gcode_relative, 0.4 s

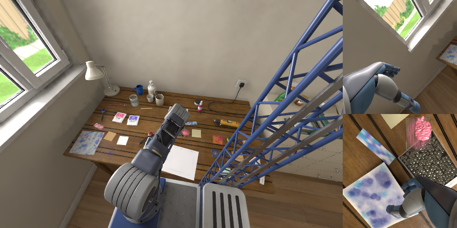R 153 -809 35, 6 -86 -50, -4 50 -87, 26, tips 12 12 104, 12 66 105, 5 36 62, -8 34 56. L 623 -100 596, 0 0 -100, -100 0 0, 81, tips 13 10 103, 18 -89 104, 3 -89 105, -11 -90 102. Camera 75 -77 963, 11 -63 -77, -99 -17 0

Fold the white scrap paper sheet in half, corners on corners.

T1 G91 G1 X0.5 Y-3.0 Z5.6 A0.0 B0.0 C0.0 S38.9
T1 M100 (thumb) -0.1 -7.0 0.1
T1 M100 (index) -0.2 6.3 0.0
